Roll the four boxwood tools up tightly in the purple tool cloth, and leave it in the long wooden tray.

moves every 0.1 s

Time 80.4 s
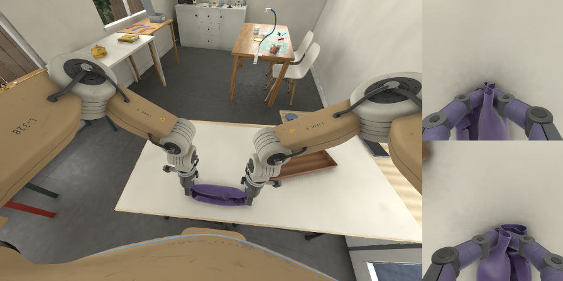C551 R534647300500600500485500401000t500501644i500517644e574541299 L478646308500600500515500599000t500502646i500486647e439539313

hold
hold
R500499499 L500499499
hold
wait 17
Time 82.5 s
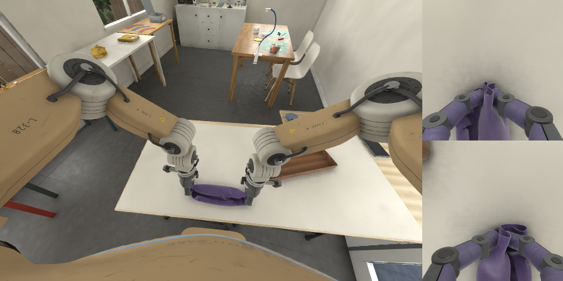C551 R534647300500600501485501401000t500501644i500517644e574541299 L478646308500600500515500599000t500502646i500486647e439539313

hold
hold
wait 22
L500498499
R500494499 L500494499
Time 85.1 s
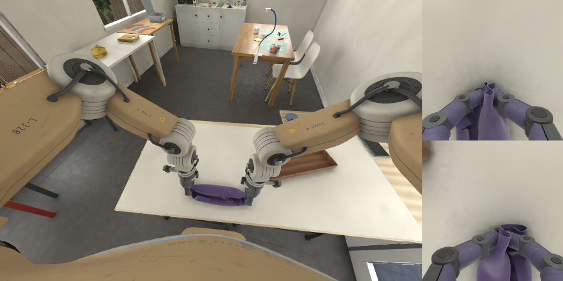C551 R534647300500600501485501401000t500501644i500517644e574541299 L478646308500600500515500599000t500502646i500486647e439539313

R500489499 L500490499
R500487498 L500488498
R500486498 L500487498
R500486499 L499486499
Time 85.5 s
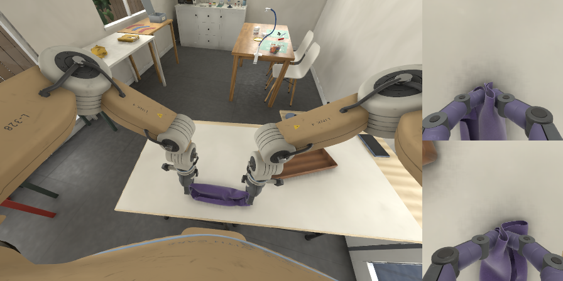C551 R534643299500600501485501401000t500501644i500517644e575537299 L479642308500600501515499599000t500502646i500486647e438535313

R500486499 L499486499
R499486499 L500487499
R500487499 L500488499
R500491499
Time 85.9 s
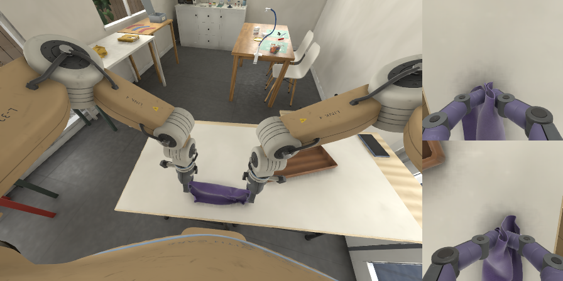C551 R534637299500600501485501401000t500501644i500517644e576533299 L478637308500600501515499599000t500502646i500486647e437532313

L500496499
hold
hold
hold
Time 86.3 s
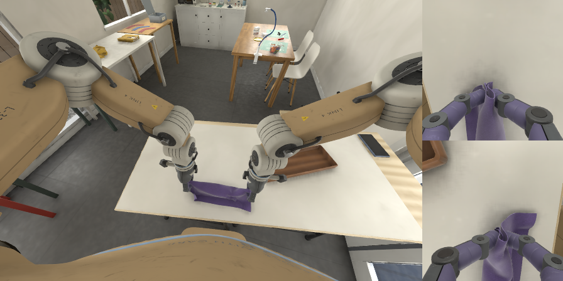C551 R534636300500600501485501401000t500501644i500517644e576533299 L478636308500600500515500599000t500502646i500486647e437531313

hold
hold
hold
hold
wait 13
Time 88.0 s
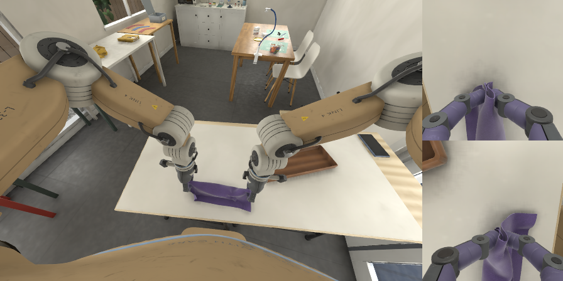C551 R534636300500600501485501401000t500501644i500517644e576533299 L478636308500600500515500599000t500502646i500486647e437531313

hold
hold
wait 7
R500491502 L500491502
R501481507 L500482507
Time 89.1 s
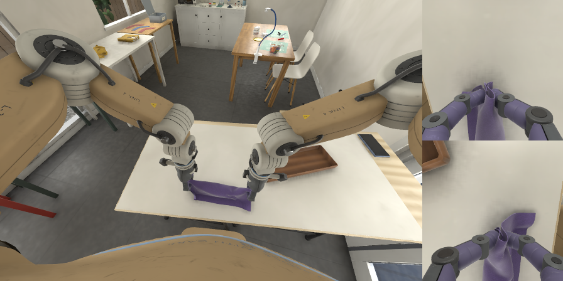C551 R534635300500600501485501401000t500501644i500517644e576532299 L479635308500600500515500599000t500502646i500486647e437530313

R501474511500499500500 L501474510
R501470513 L501470513500499500500
R502469517499499499500 L502470516
R502472521 L502473520
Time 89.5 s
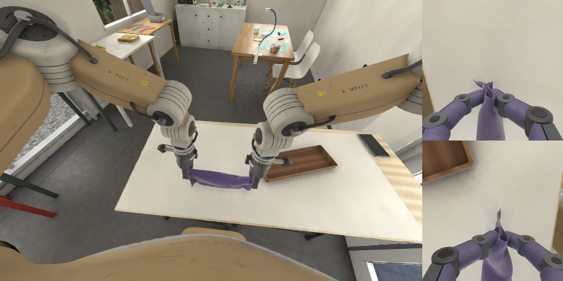C551 R535622307500600500486500401000t500501644i500517644e578524297 L479622315501600501514499599000t500502646i500486647e434522312

R502479528500499500500e497485497 L502479527
R504485535501499500500 L503485534501499501500
R504492540502499500500 L503492538
R504497542502499500500 L504496539501499499500e514502499
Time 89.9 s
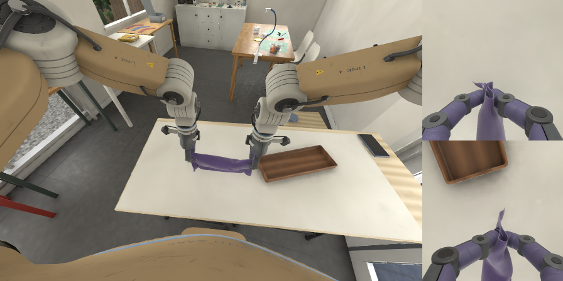C551 R536618323500600501487501401000t500501644i500517644e577520297 L481618330500600501513499599000t500502646i500486647e437520311

R505499542502499503500 L504498540501499496500
R505498541502499506500 L503498540502499493500
R506499541503499511500 L503499539501499489500
R505499541503498515500 L502499539500499485500
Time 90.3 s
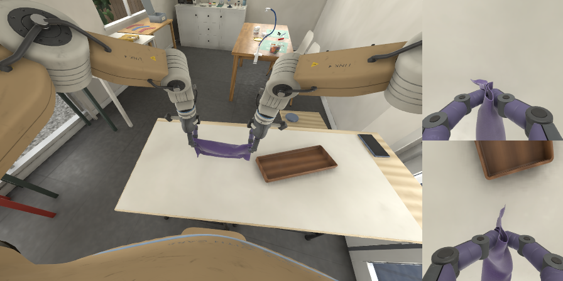C551 R538618341489599503489502401000t500501644i500517644e575523297 L483617347512599501512498599000t500502646i500486647e438523311

R506499541504499516500 L502499539500499483500
R506499537504499515500 L501500536500499485500
R506500530503499512500 L500499530501499487500
R504499521503499509500 L501499520501500490500
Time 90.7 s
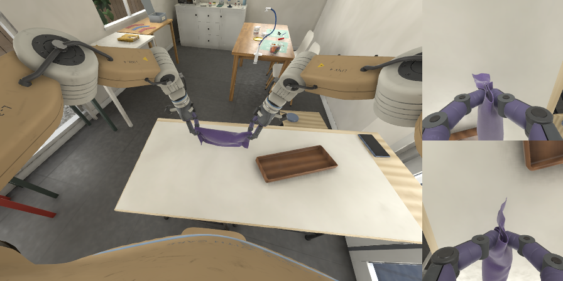C551 R540618356470595506490503401000t500501644i500517644e577530298 L484617362532595500510496599000t500502647i500486647e435530312

R501498510 L500498510
R500499502501500502500
R500498498
hold
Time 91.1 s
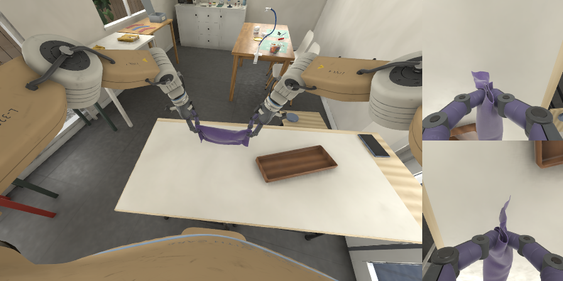C551 R540617358467594507491504401000t500501644i500517644e576532298 L484617364534594500510496599000t500502647i500486647e436532312

hold
hold
R500500497 L499499497
R500500496 L499500496
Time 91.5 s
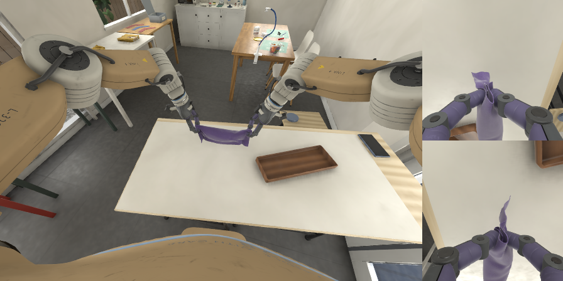C551 R540618358467594507491504401000t500501644i500517644e577532298 L484617364534594500510496599000t500502647i500486647e436532312

hold
hold
L500498497
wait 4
B497494502
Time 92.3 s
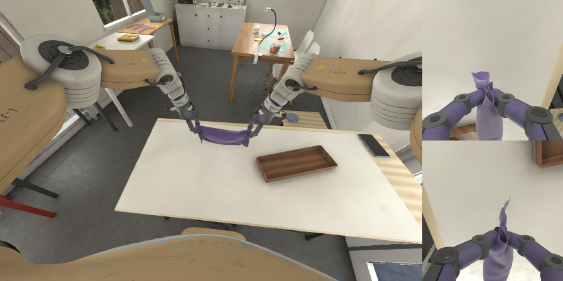C551 R540618358467594507490504401000t500501644i500517644e577532298 L484618363534594500510496599000t500502647i500486647e435532312

B493482506
B488469511
B484461514
B482457516
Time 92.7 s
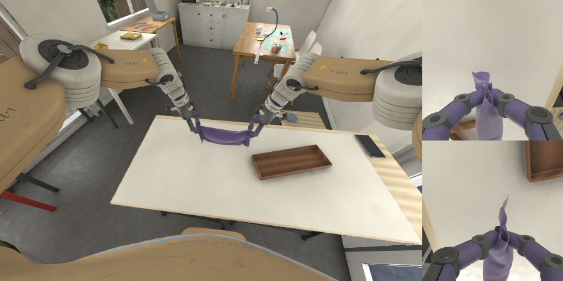C552 R541618357467594507491504401000t500501644i500517644e581532297 L485618363534594500510496599000t500502647i500486647e439532310

B483460515
B487468511
B492481506
hold
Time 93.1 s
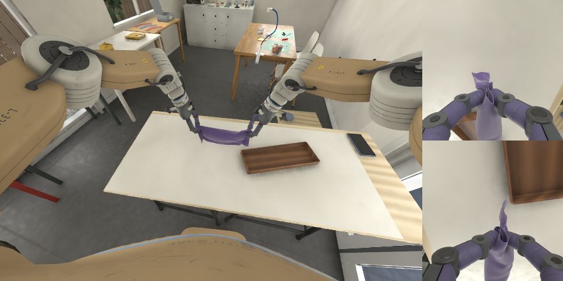C551 R539618358466594507490504401000t500501644i500517644e575533300 L483617364534594501510496599000t500502647i500486647e434532314

B500497501
B500495502
B499493503
L503497496500500500500 B499492503
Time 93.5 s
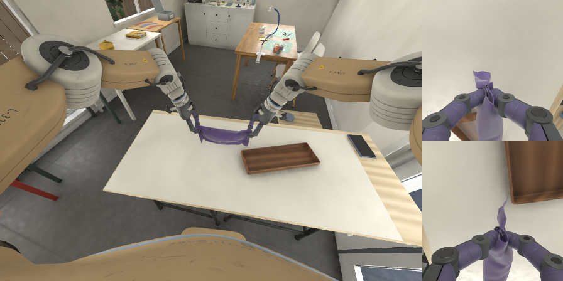C551 R540618358467594507490504401000t500501644i500517644e578532298 L485618363534594500510496599000t500503647i500486647e436532312

B499491503
B499491503
B500492503
B500494502
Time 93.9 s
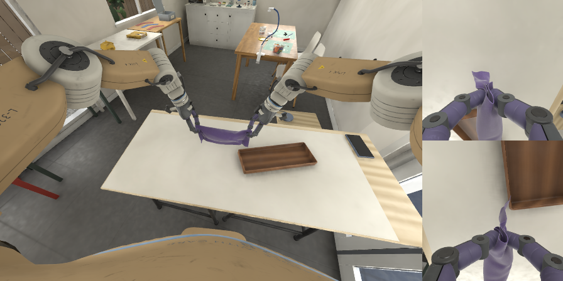C551 R540618358467594507490504401000t500501644i500517644e577533299 L484618363534594500510496599000t500503647i500486647e435532313

B499496502
hold
hold
hold
